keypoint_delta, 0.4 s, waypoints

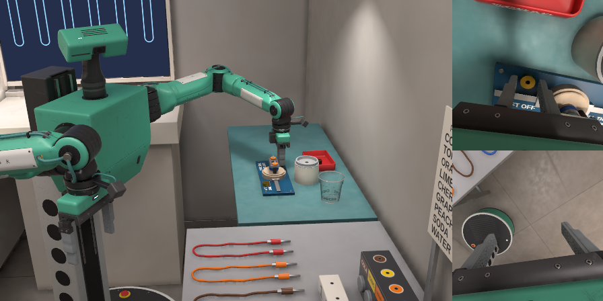R -286 556 878, 0 100 0, -38 0 -92, 110. L 190 776 1769, 0 100 0, 7 0 -100, 35. Base. Camera 812, -1 38 92, 100 2 0

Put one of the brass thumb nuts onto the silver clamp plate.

R500500499501501500501501500 L500511500500500499499500499 B500500499
